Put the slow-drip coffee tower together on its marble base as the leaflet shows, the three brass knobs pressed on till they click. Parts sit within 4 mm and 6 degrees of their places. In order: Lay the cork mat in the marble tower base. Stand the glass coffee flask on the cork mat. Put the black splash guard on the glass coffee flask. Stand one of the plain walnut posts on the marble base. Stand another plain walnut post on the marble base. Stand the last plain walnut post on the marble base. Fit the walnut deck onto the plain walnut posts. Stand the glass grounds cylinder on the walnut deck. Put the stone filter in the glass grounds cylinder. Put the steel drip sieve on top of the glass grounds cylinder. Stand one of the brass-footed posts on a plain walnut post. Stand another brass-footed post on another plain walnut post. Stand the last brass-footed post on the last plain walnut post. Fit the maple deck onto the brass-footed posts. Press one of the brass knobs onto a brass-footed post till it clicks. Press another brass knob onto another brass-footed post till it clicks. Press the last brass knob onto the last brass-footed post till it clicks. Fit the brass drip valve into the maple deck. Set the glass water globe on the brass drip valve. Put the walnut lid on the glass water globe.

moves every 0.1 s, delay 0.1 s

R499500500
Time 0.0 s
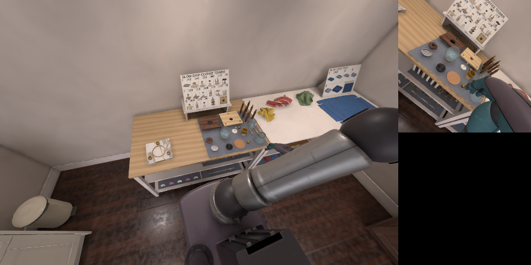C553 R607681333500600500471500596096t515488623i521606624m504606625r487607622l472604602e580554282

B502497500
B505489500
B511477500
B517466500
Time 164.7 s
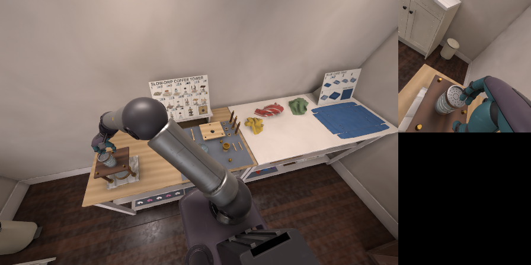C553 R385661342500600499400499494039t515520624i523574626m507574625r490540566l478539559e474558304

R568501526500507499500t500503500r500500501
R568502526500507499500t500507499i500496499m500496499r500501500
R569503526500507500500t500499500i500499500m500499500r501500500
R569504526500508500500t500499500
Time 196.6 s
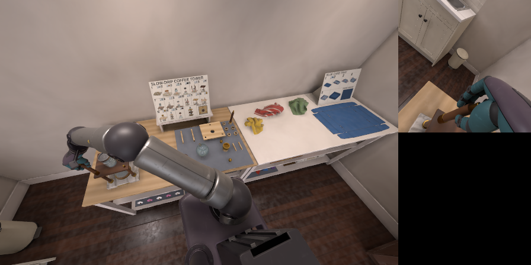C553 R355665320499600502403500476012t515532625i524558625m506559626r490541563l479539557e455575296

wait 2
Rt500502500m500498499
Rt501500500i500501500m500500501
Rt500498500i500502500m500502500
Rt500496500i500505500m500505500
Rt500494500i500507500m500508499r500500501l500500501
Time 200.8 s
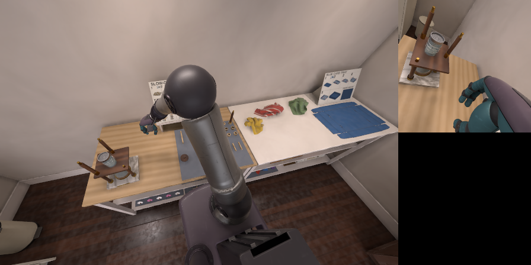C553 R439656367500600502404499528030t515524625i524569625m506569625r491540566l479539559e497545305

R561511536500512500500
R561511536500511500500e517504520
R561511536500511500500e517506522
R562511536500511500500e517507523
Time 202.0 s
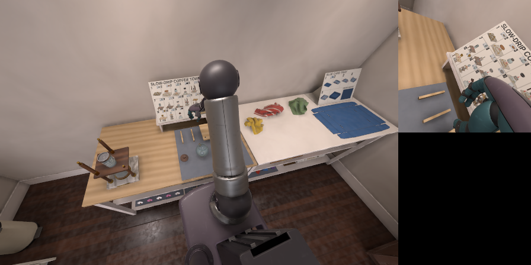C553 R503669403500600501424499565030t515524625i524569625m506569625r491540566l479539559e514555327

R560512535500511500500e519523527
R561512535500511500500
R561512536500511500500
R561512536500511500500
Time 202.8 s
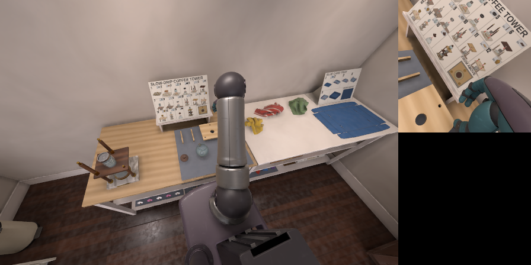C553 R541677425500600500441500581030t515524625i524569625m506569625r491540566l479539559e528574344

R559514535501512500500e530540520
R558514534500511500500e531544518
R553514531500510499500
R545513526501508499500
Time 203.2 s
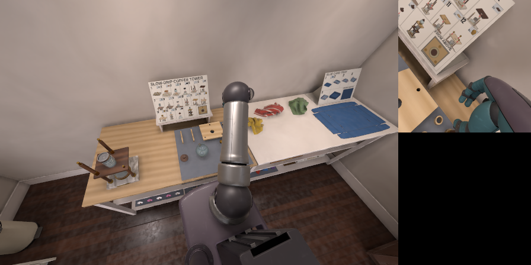C553 R561682436500600500453500588030t515524625i524569625m506569625r491540566l479539559e538588350

R531511518501506500500
R519510510501504500500
R509507504
hold
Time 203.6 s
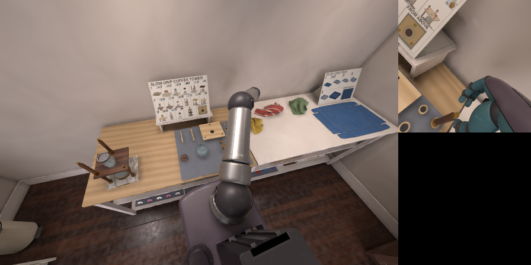C553 R572687442500600500459500591030t515524625i524569625m506569625r491540566l479539559e543597352

hold
hold
R499499499
hold
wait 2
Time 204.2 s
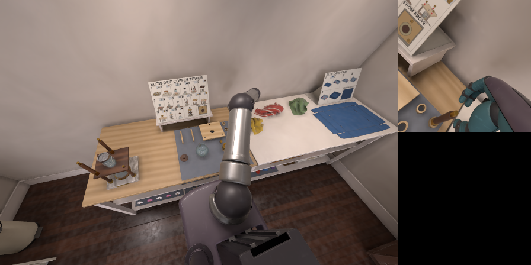C553 R573687443500600500459500591030t515524625i524569625m506569625r491540566l479539559e544598352

R499499498
R498499498
hold
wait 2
R499504499t500503500i500497500m500497500
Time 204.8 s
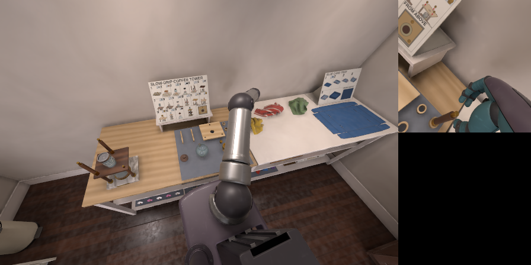C553 R572687443500600500459500591030t515524625i524569625m506569625r491540566l479539559e543597352

R499511499t500505499i500499500m500499500r500500499
R499521498t500503500i500498500m500498500r499500500
R500529498
R500534499r500500501
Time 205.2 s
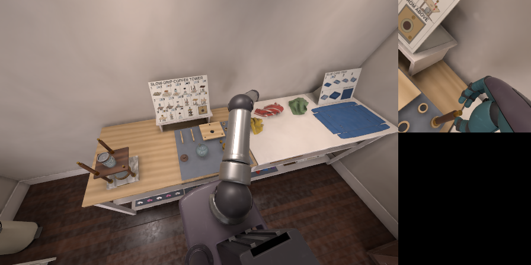C553 R572695442500600500459500591024t515528625i524566625m506567625r490540566l479539559e544601353

R500536499
R500530499
R500522499
R500512498
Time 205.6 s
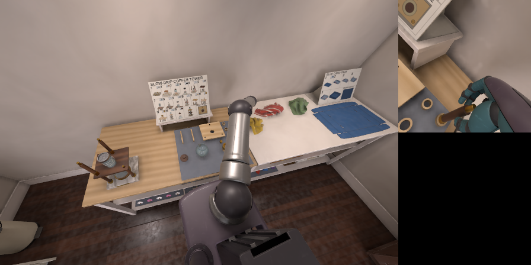C553 R572704443500600500459500591024t515527625i524566625m506567625r490540566l479539559e546609354

R499505498
hold
Rt500506500i500495500m500495500
hold
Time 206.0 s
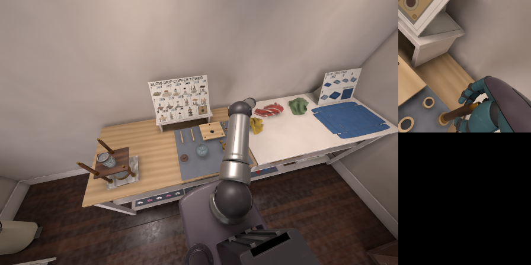C553 R572705442500600500459500591018t515530625i524564625m506564625r490540566l479539559e546610354

Rt500506500i500495500m500495500
R500499499t500505500i500495500m500495500
Rt500501500i500495500m500499500
Rt500500499i500495500
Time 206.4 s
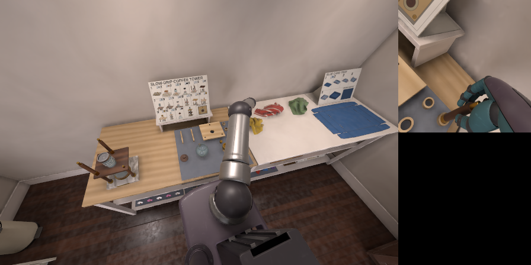C553 R572705443500600500459500591012t515532625i524558626m507561626r490540566l479539559e546610354

Rt500506498i500499499m500497499r500500499
Rr500501498l500500499
Rl500500498
Rr500501498
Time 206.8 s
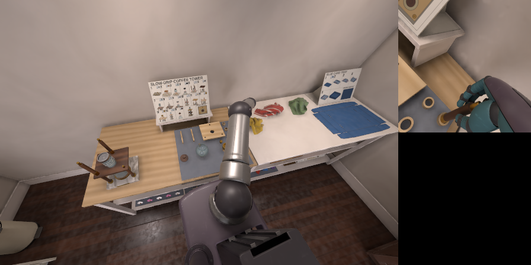C553 R572705443500600500459500591011t515534625i524559625m507561626r490541565l479539558e546610354

Rr500500498l500500498
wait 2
R499492499
R499485499
R499480498
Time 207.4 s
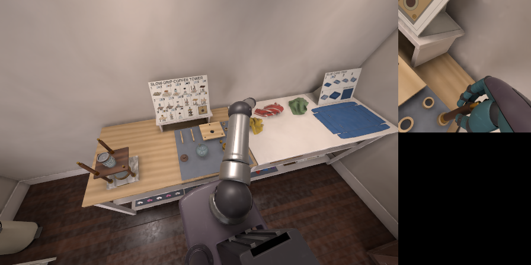C553 R572705442500600500459500591011t515534625i524559625m507561626r490541563l478539556e545609354

R497479497
R490482491500498500500e495478497
R480483486500495500500
R466483476500492500500
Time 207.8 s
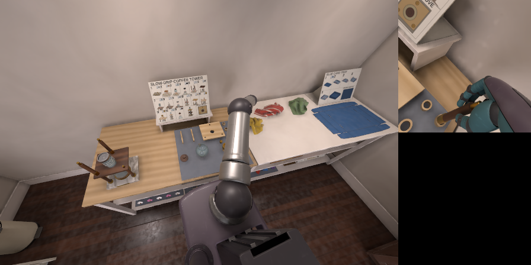C553 R570698441500600500457500590011t515534625i524559625m507561626r490540563l478539556e543601353

R455482469500490500500
R446481464500488500500
R443481461500487500500
R441482460500486500500e476457483
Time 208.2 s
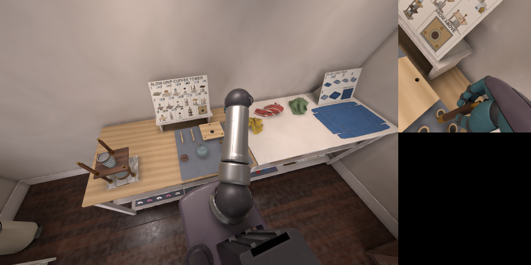C553 R556693432500600501448499585011t515534625i524559625m507561626r490540563l478539556e535586349

R441482459500486500500e478460481
R441483459499486500500e478463480
R441483459499486500500
R440483459499486500500
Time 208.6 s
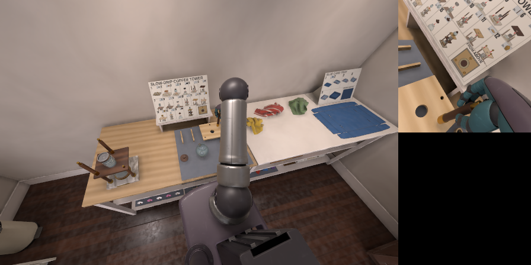C553 R533686418500600501433499575011t515534625i524559625m507561626r490540563l478539556e528573343

R441483459500486500500
R441483459500486501500
R441484459500487501500
R441484460500487501500
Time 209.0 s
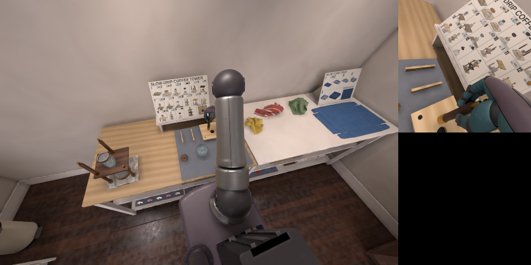C553 R513681406500600501422499563011t515534625i524559625m507561626r490540563l478539556e520563335

R441485459500486500500e482478476
R441484459499486500500e483480476
R442485459499486500500
R441484460500487500500
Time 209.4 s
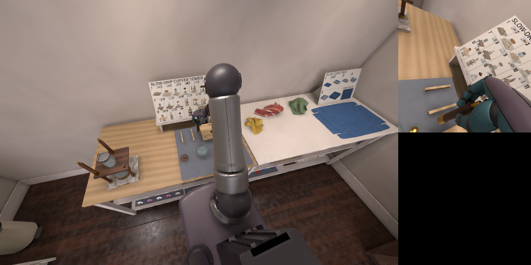C553 R495677395500600501414499552011t515534625i524559625m507561626r490540563l478539556e514555327

R441485460500486500500
R441484460500486500500
R442485459500486500500
R442485459500487501500
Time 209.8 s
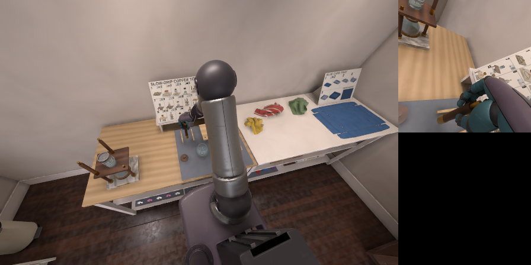C553 R472671381500600501406499535011t515534625i524559625m507561626r490540563l478539556e507550319

R442485459500487501500
R442485460500486501500
R442485459500486500500
R442485460500486500500e485496483
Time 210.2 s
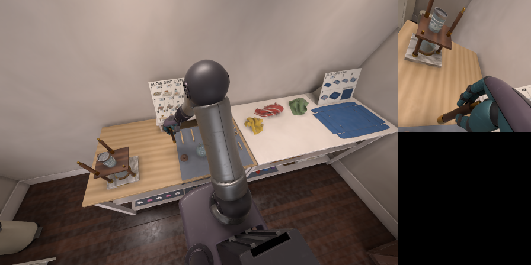C553 R454667369499600501403499522011t515534625i524559625m507561626r490540563l478539556e501548312

R442485459500487500500
R442486459500487501500
R442486459500486501500
R442486459500486501500
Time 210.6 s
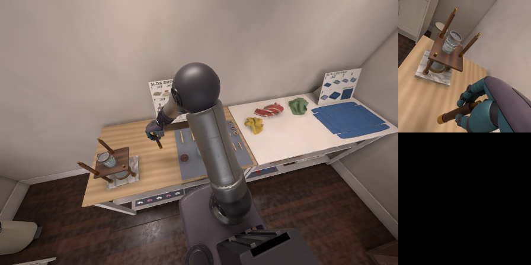C553 R434662357499600501400499507011t515534625i524559625m507561626r490540563l478539556e495547307

R442486460500486500500
R442486459500487500500
R442487459500487500500
R443488460500487501500
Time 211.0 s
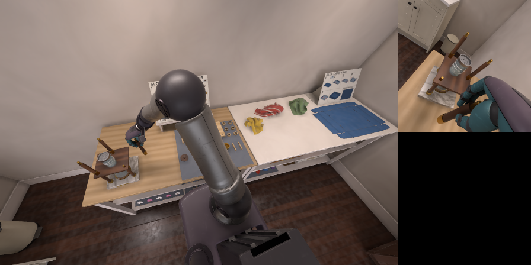C553 R414658344499600501400499491011t515534625i524559625m507561626r490540563l478539556e487548302

R445489461501487501500e475511492
R453492467501489501500
R462494473500491501500
R476499482500494500500
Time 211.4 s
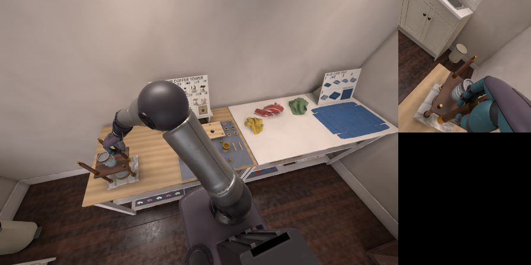C553 R395655333499600502403499477011t515534625i524559625m507561626r490540563l478539556e479552300

R487502490
R496503495
R500501498500499501500
hold
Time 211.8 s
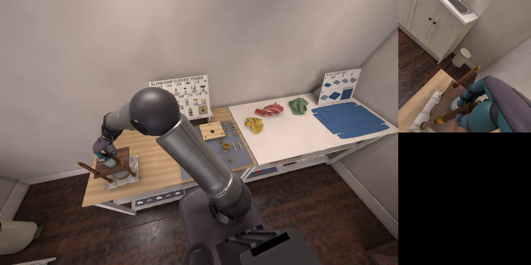C553 R390656329499600501404499472011t515534625i524559625m507561626r490541563l478539556e477554300

hold
hold
hold
hold
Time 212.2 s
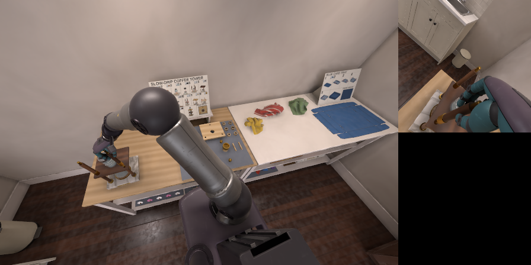C553 R390656329498600501404499472011t515534625i524559625m507561626r490540563l478539556e477554300

R503499500
hold
R503499500
hold
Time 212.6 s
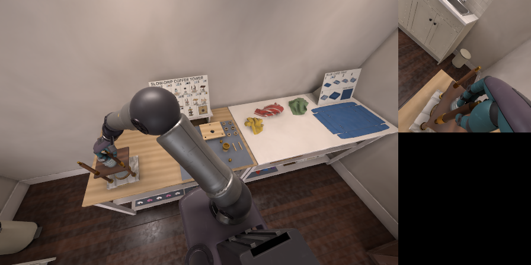C553 R390656330498600501404499472011t515534625i524559625m507561626r490540563l478539556e477554300

hold
R500502500
R499506500
R499511500
R500513499
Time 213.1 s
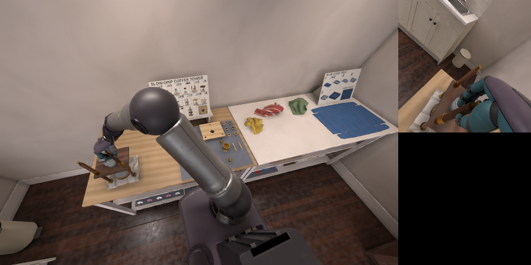C553 R390658330498600501404499472011t515534625i524559625m507561626r490541563l478539556e476555301

R501513499
R502512499
R503513499501500501500
R504513499501501503500
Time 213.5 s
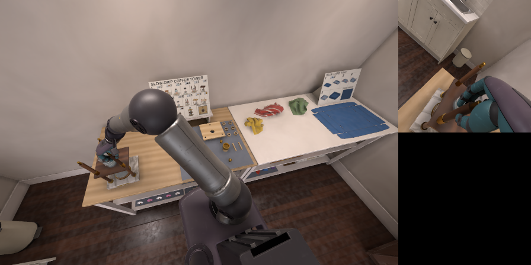C553 R390663330498600502404499472011t515534625i524559625m507561626r490541563l478539556e475557302

R504509498
R504504499
hold
hold
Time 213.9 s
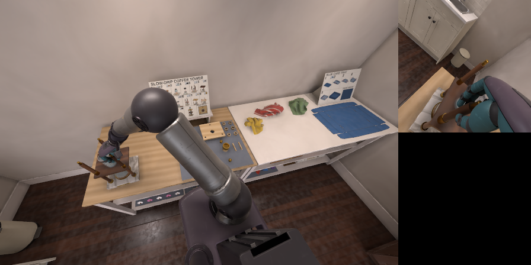C553 R390665329496600502404496473011t515534625i524559625m507561626r490541563l478539556e475557304

hold
Rt500502500m500498499
Rt500499500i500500501m500500501
Rt500498500i500502500m500502500
Rt500496500i500505500m500505500
Rt500494500i500507500m500506499r500500501l500500501
Ri500505500m500504499r500500502l500500502
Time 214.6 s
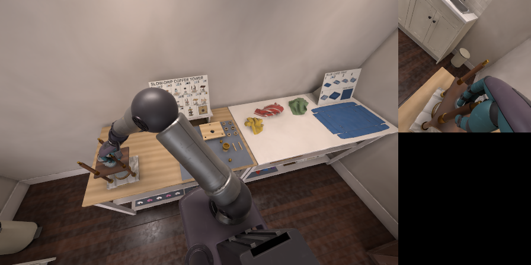C553 R390665329496600502404497473018t515530625i524562625m507565626r490540563l478539556e475557304

Rt500498500
Rm500499500r500500502l501500502
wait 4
R501495500
R501489499
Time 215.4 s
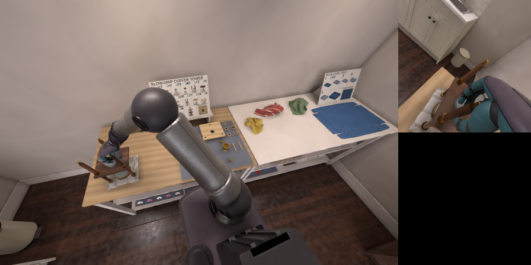C553 R390665329496600502404497473024t515527625i524566625m507566625r490540566l479539559e476557304

R501478499
R502464499
R503455499e514484485
R505451501e516483485
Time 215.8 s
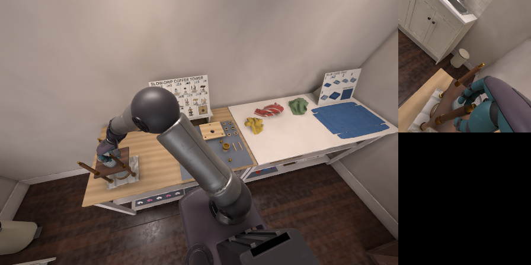C553 R390657329496600502404496473024t515527625i524566625m507566625r490540566l479539559e478553300

R512458506t500489500i500511500m500511500e517485490
R522469515t500477499i500523500m500521500e519487496
R535484524t500470499i499530500m500529500
R547498532500501499500m500522500
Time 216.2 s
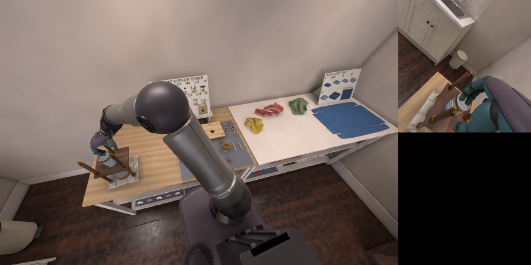C553 R396644334496600503404496473067t515506625i524589626m507587626r490540566l479539559e485548298

R553508536
R556516538t500496500i500503500
R555521538499501499500
R555524538
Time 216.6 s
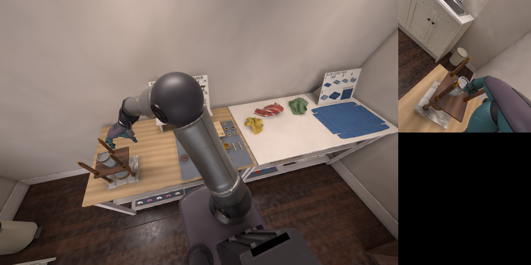C553 R412647344496600503404497474090t515494624i523599625m507599626r490540566l479539559e491546302

R554526538
R555527537500501499500e513508527
R554529537
R554530536
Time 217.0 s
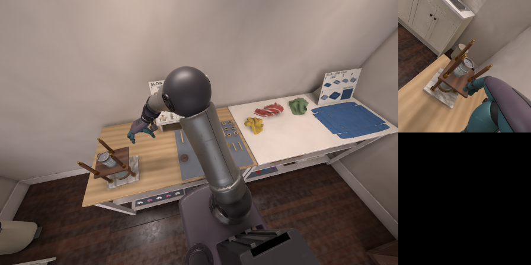C553 R430656356497600502403498475090t515494624i523600626m507599626r490540566l479539559e495549310

R553530536500501500500
R552531536
R552532536500501499500
R552532535500501499500
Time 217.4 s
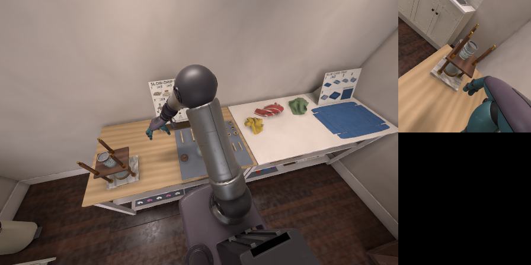C553 R450668369498600502403498476090t515494624i523600626m507599626r490540566l479539559e499554321

R552533535
R552533535500501500500e516526536
R552534535500501500500e518529536
R551534535500501499500e519531535
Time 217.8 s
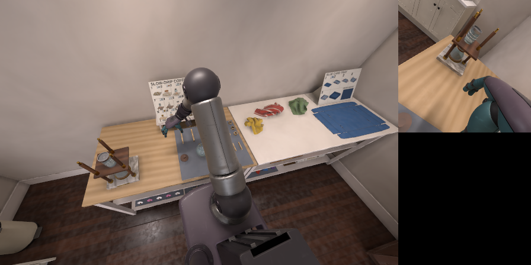C553 R465678379498600501403498477090t515494624i523600626m507599626r490540566l479539559e504562332

R551534535500501499500
R551535535500501499500
R551535534
R550536534500501500500
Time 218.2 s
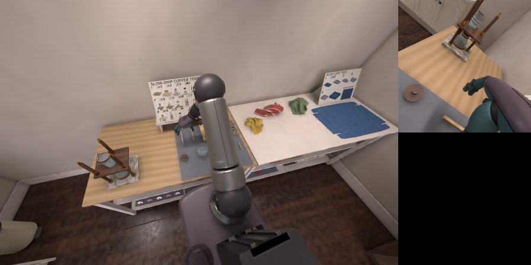C553 R484691392499600501402499478090t515494624i523600626m507599626r490540566l479539559e511574343

R549536534500501499500
R549537534
R549537533500501499500
R548538532e529553521
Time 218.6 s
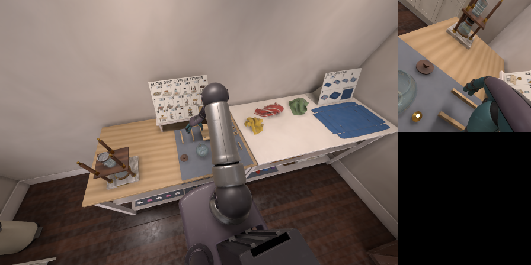C553 R499702402500600500402500479090t515494624i523600626m507599626r490540566l479539559e518590351

R544536530500501500500
R537532525
R527526518
R516519510
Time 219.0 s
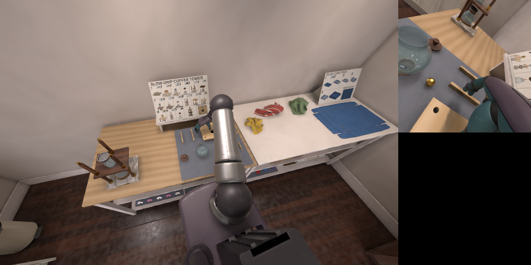C553 R514715412500600500402499480090t515494624i523600626m507599626r490540566l479539559e526606356

R508512505
hold
hold
hold
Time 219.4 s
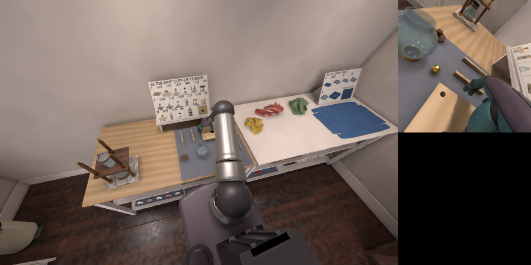C553 R516718413500600500402500480090t515494624i523600626m507599626r490540566l479539559e528611357

hold
hold
hold
R499500499
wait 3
Rt500499500i499502500m499501500r499500503l500499501
Rt500496499i499504499m498504499r499502527l501497514
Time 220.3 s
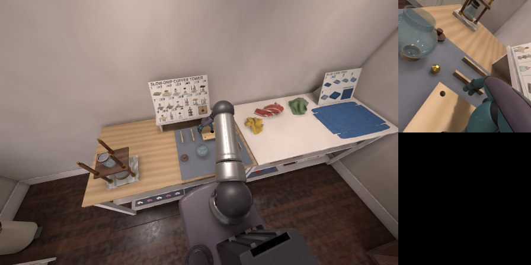C553 R516719413500600500402500480090t515494624i523600626m507599626r490540566l479539559e528611357

Rt500495499i498505499m498506500r496527551l499509538
Rt500495499i498504499m498506500r497553549l495542546
Rr497561525l491561527
Rr501533505l493551503
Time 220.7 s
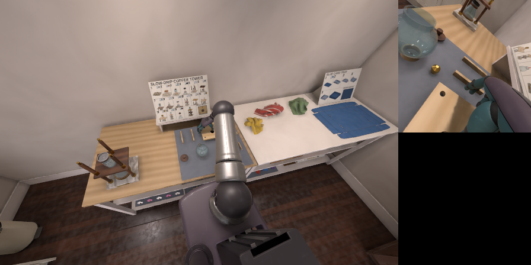C553 R516719413500600500402500480096t515488623i521606624m504606626r486579622l476564608e528611357

Rr501516498l499522495
Rr501508498l501508497
R500502499t500504501i500495501m500495500r500499499l501501500
R500507498500501500500r500496500l500501500
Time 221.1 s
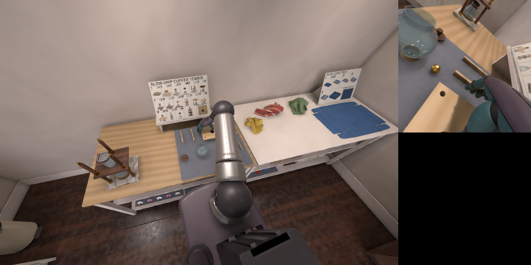C553 R516719413500600500402500480096t515488623i521605624m504606626r487605622l472601604e528611357

R501513498t500505501i500496500m500496500l500499501
R501516499t500505501i500504499m500501500
R501514499t500511502i500502500m500499500r500499500
Rt500502501i500504499m500499500
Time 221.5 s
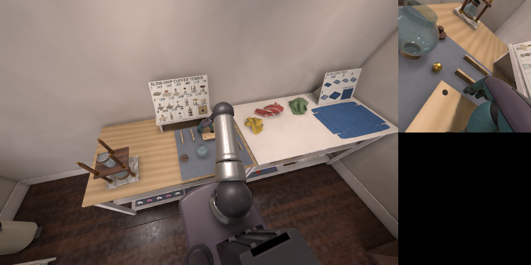C553 R516724413500600500402500481089t515497625i521600626m504602626r487600622l472600605e528615357

Rt500509501i500498500m500497500
Rt500495499i500500499
Rt500498498i500498499m500496499r500496500l500498501
Rt500498498i500498499m500496499
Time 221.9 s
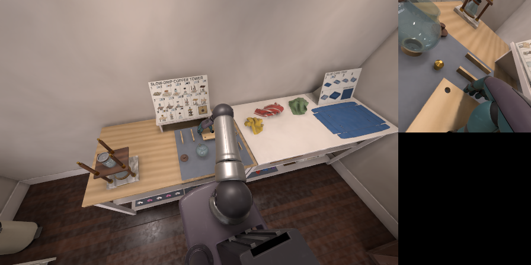C553 R516724413500600500402500481085t515499626i521598626m504599626r487600622l472600605e528616357

Ri500496500m500495500r500496500
Rt500505500i500495500m500494501r500496500l500498501
Rt500506500i500495500m500494500r500496500
Rt500506500i500495500m500495500r500496500l500498501
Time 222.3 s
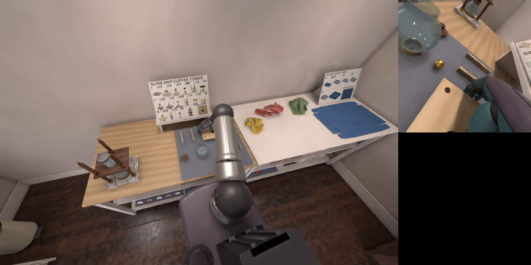C553 R516724413500600500402500481074t515502624i521592625m504591625r488593622l472597606e528616357

Rt500505500i500495500m500495500r500496500l500497501
Rt500503500i500499500m500499500r500493500l500494502
Rt500513501i500495501m500497500l500492502
Rt501522500i500490501m500495500r500498500
Rt501527498i500488500m500494499r500498500
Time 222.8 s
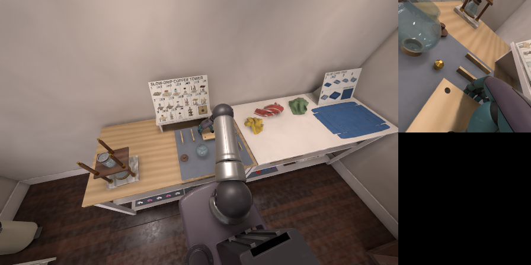C553 R516724413500600500402500481071t515504624i521590626m504590625r487589622l472589609e528616357

Rt501525498
hold
Rm500493500
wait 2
R500493498
R500485496
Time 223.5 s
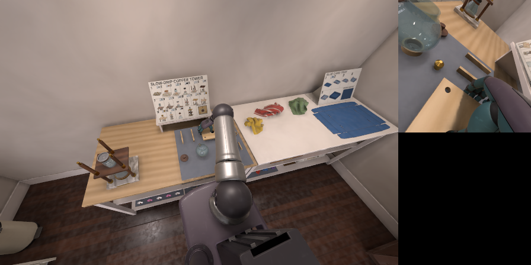C553 R516724413500600500402500481070t516505625i521590625m504590625r487590622l472587609e528615357

R502470491
R503458486t499523498e498454493
R503446487e498447490
R502440491e497449488
